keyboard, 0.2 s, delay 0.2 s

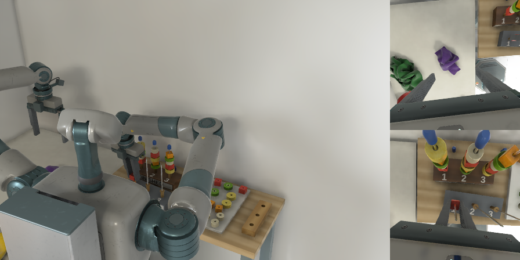R -236 1013 1442, 9 98 15, 84 0 -55, 25. L -556 860 1491, 0 100 0, 92 0 -40, 128. Base. Camera 1090, 0 49 87, 100 -1 0

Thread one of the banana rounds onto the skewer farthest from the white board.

R> r9 z12
